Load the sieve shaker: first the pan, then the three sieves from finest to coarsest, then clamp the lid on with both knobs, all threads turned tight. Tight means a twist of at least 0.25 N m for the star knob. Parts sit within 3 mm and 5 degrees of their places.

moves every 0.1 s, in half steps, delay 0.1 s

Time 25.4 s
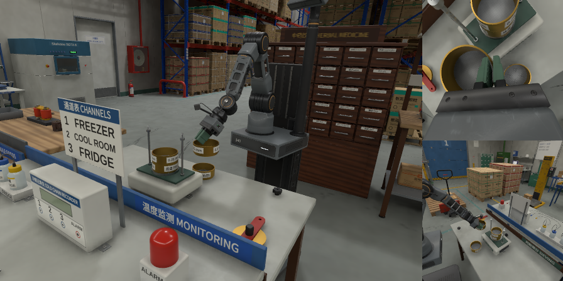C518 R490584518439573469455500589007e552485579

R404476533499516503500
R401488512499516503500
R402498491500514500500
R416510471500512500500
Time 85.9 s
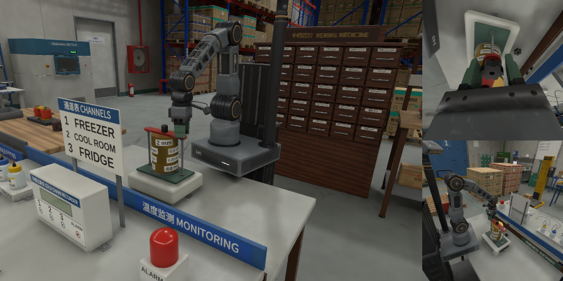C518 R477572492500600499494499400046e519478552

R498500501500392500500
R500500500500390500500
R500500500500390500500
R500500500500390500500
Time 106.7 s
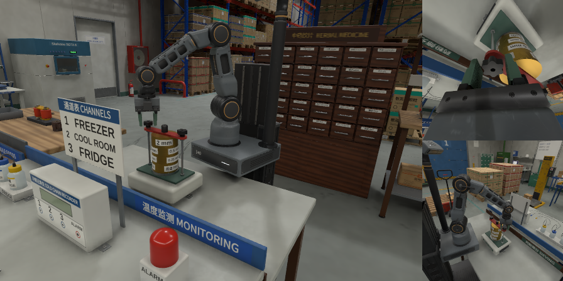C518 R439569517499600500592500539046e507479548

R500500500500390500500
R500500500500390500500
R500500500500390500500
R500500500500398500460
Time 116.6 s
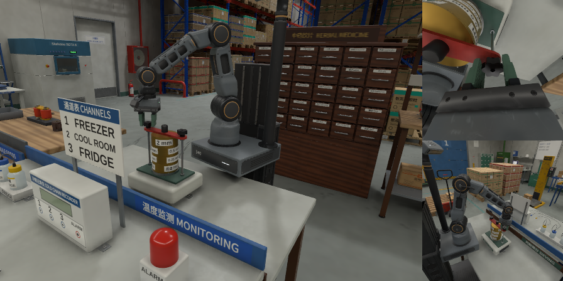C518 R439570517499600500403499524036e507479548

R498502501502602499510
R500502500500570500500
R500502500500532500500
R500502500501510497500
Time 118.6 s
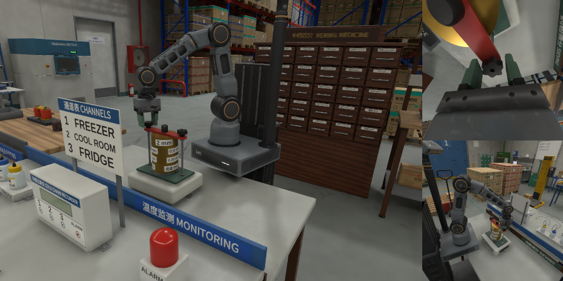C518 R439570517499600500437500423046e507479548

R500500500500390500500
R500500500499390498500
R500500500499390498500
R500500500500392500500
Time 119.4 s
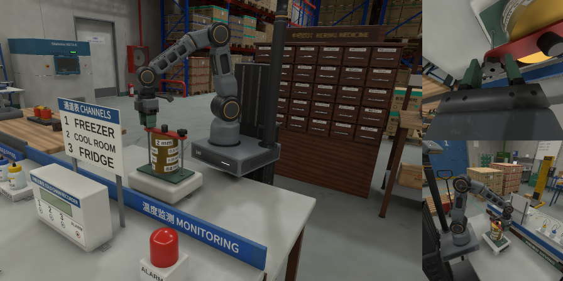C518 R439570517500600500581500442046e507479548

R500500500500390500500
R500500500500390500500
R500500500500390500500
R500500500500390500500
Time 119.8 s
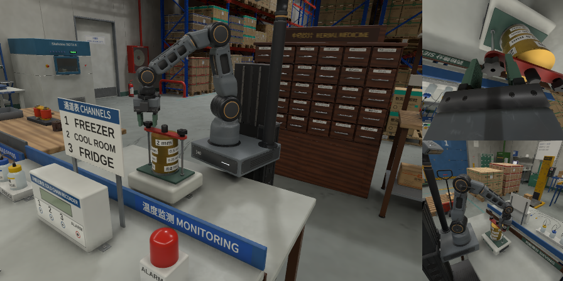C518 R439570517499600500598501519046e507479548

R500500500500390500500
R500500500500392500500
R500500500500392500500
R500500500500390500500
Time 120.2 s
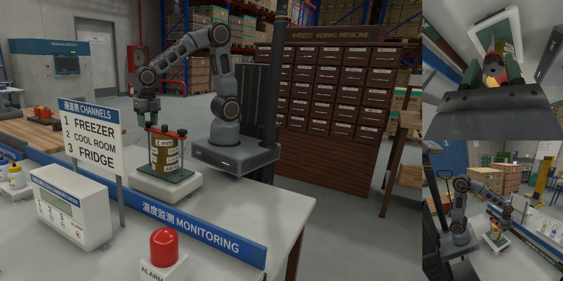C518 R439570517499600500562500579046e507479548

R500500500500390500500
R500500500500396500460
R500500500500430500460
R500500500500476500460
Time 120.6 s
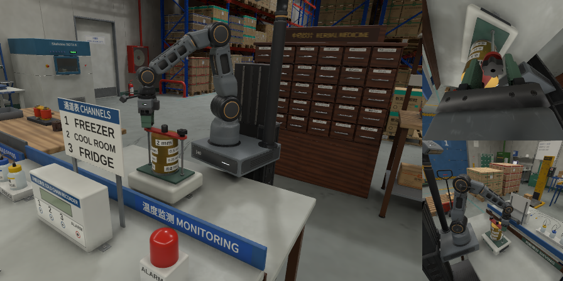C518 R439570517499600500486500599046e507479548

R500500500500536500500
R500500500500584500460
R499500498500606500462
R499500498500610500500
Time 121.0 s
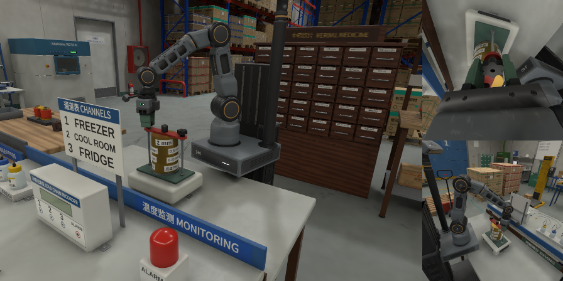C518 R439570517499600500534500594036e507479548

R499500498500612500500
R499500498500612500500
R499500498500610500500
R499500498500610500500
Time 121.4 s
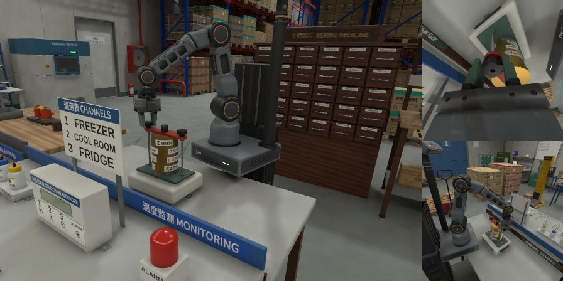C518 R439570517500600500587500549036e507479548

R499500498500610500500
R499500498500610500500
R499500498501612502500
R499500498501612502500
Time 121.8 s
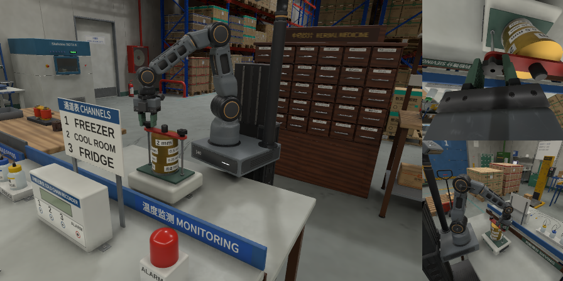C518 R439570517500600500592500460036e507479548

R497500499501610502500
R497500499501610502500
R497500499503610501500
R497500499503610501500
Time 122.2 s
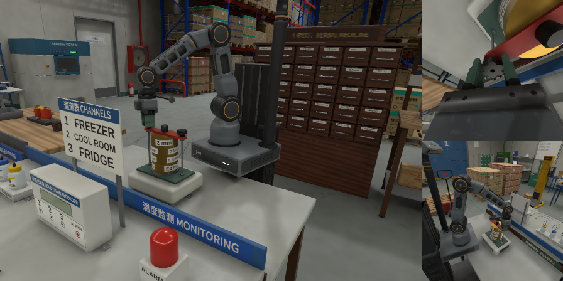C518 R440570517500600499543500410036e507479548

R497500499503610501500
R497500499503612501500
R497500499503612501500
R497500499503610501500
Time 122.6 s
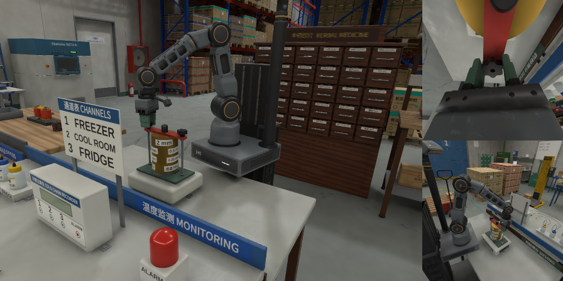C518 R440570517500600500454499411036e507479548

R497500499502610499500
R497500499500610500500
R497500499500610500500
R497500499502610499500
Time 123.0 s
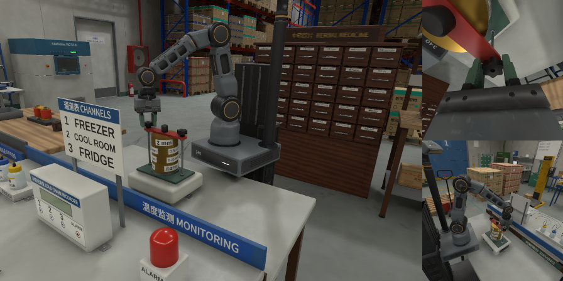C518 R439570517499600500404499472036e507479548

R498500501502610499500
R498500501500610500500
R498500501500612500500
R498500501500604500510
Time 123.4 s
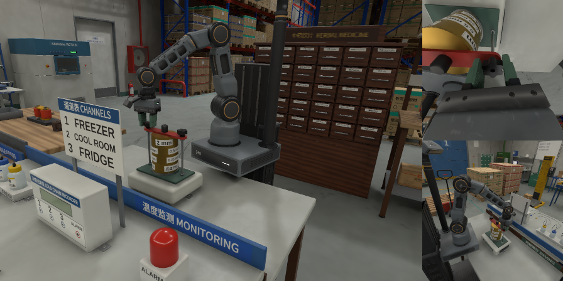C518 R439570517500600500409500542036e507479548

R500500500500570500509
R500500500500532500500
hold
hold
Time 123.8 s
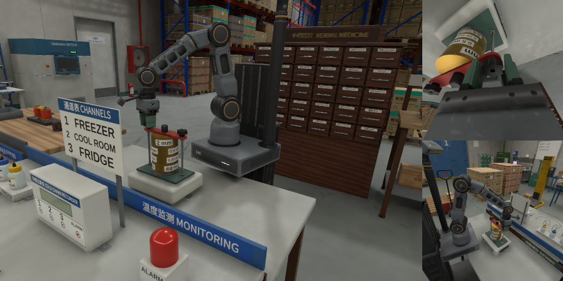C518 R439570517500600500436500576046e506479548

hold
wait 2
R500500500500454500500
R500500500500408500500
R500500500500390500500
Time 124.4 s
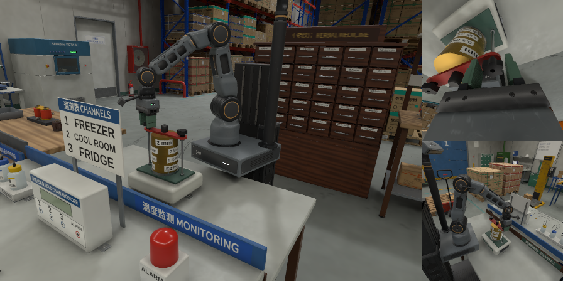C518 R439570517500600500426500567045e506479548

R500500500500390500500
R500500500500388500500
R500500500500388500500
R500500500500388500500
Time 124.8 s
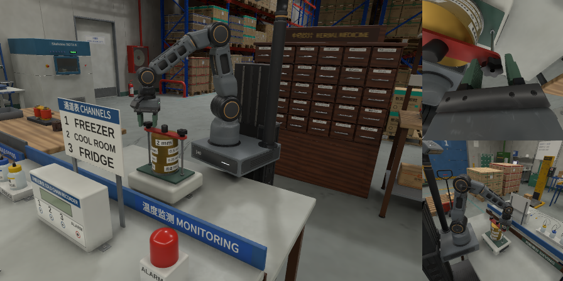C518 R439571517499600500400499492045e507479548

R500500500500390500500
R500500500499390498500
R500500500499388498500
R498500501500388500500
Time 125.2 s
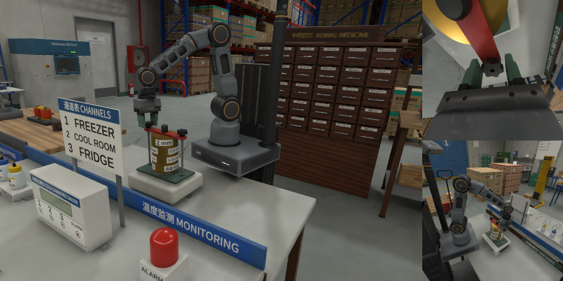C518 R439571517500600500447500415045e506479548

R498500501500388500500
R500500500500388500500
R500500500500390500500
R500500500500390500500
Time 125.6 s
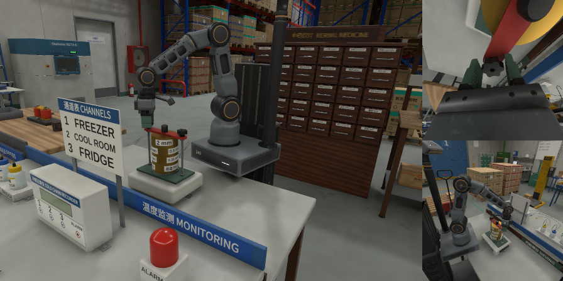C518 R439571517500600500518500402045e506479548

R500500500500388500500
R500500500500388500500
R500498500500388500500
R500500500500388500500
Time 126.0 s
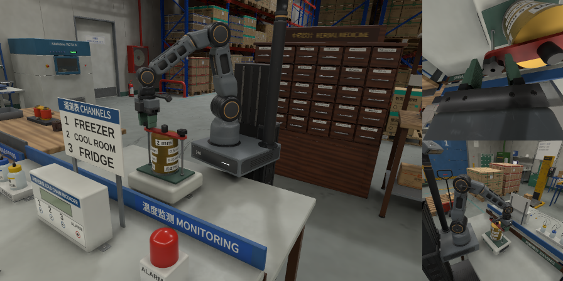C518 R439571517499600500584500446045e506479548

R500500500500396500460
R500500500502430499460
R500500500500468500460
hold
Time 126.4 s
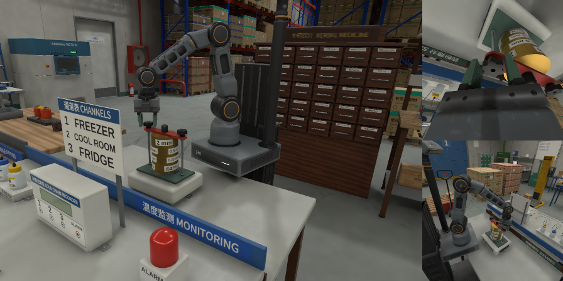C518 R439570517500600500599500516042e506479548

R500500500500498500461
hold
hold
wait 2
R497500499500548500500
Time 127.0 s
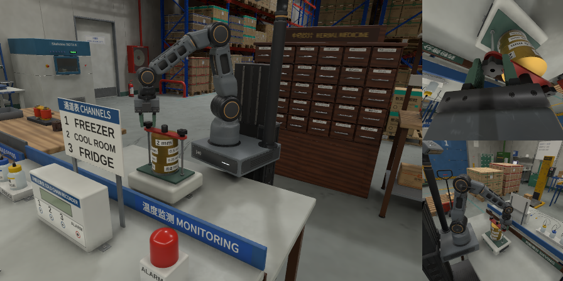C518 R439571517500600500598500518037e506479548

R497500499500594500500
R498500501500612500500
R498500501501612502500
R498500501501612502500
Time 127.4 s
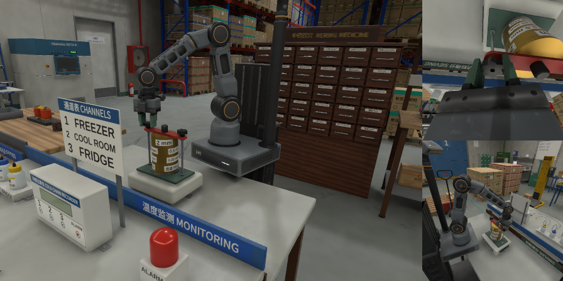C518 R439571517500600500594500465037e506479548

R498500501501614502500
R500500500501614502500
R500500500502612499500
R499500498502612499500
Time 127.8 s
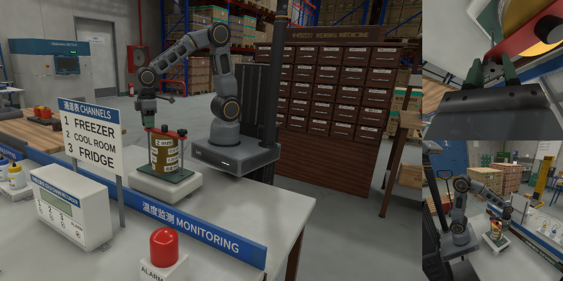C518 R439571517500600500528500404037e506479548

R499500498502612499500
R499500498503614501500
R499500498503610501500
R499500498502584499500
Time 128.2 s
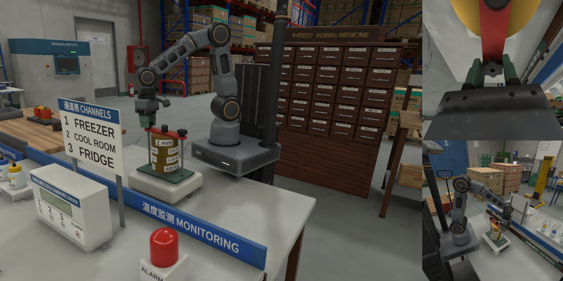C518 R439571517499600500457499410037e506479548

R499500498500556500500
R499500498500542500500
R500500500500494500500
hold
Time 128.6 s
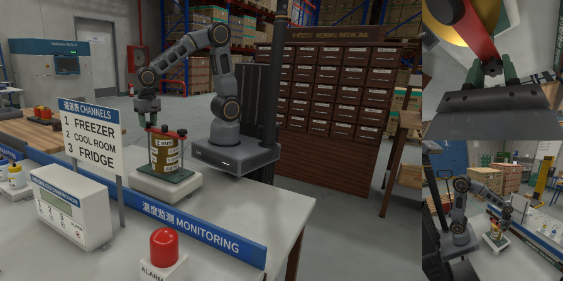C518 R439571517499600500421499439037e507479548

hold
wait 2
R499500498500496500520
hold
R500500500500498500500
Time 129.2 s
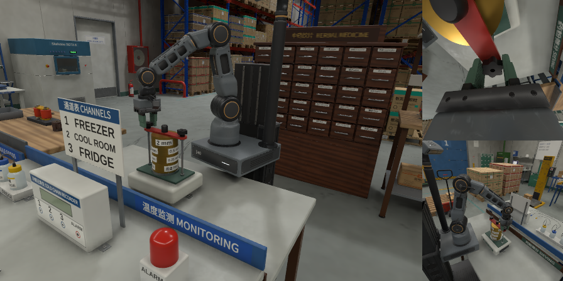C518 R439571517499600500427499432036e507479548

hold
R500500500
hold
hold
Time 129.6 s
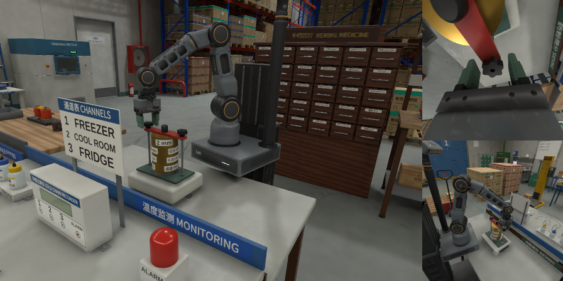C518 R439571517499600500427499432056e507479548

hold
R500498500
R500490500
R500478500
R504456503
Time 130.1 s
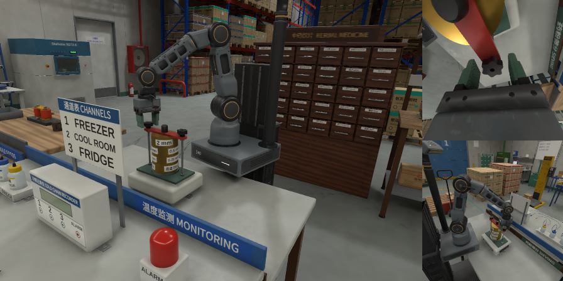C518 R439569517499600500427499431056e508479548

R509438504
R527428513
R547430521
R558448527
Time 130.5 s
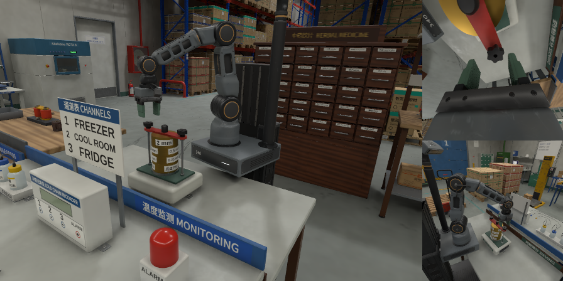C518 R442558518499600500427499431056e514478552

R558468527
R544484520
R527494513
R513500507
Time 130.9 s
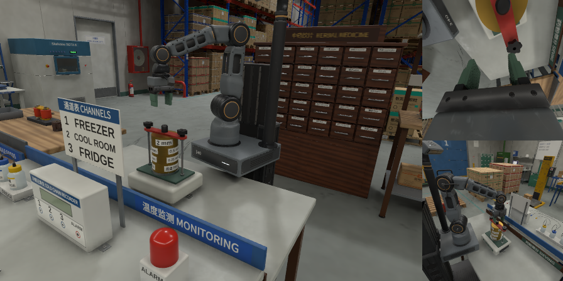C518 R453550524499600500427499431056e528478558

hold
R500500500
hold
hold
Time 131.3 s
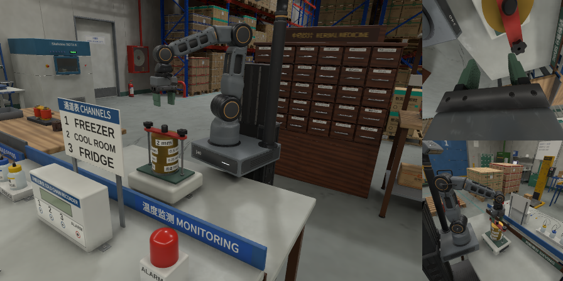C518 R455550525499600500427499432056e530478559

hold
hold
hold
hold
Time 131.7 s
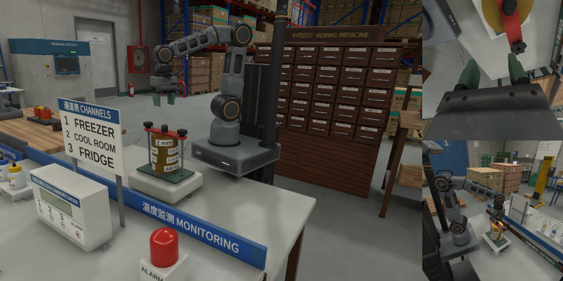C518 R455549525499600500427499432056e530478559

hold
hold
hold
hold
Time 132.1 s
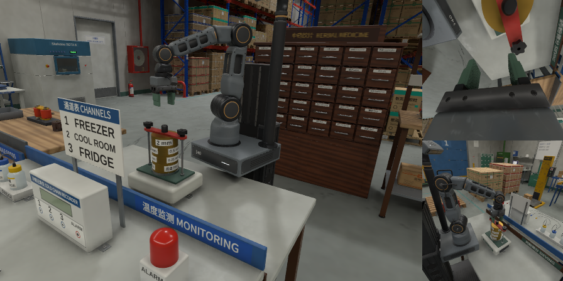C518 R455549525499600500427499432056e530478559

done
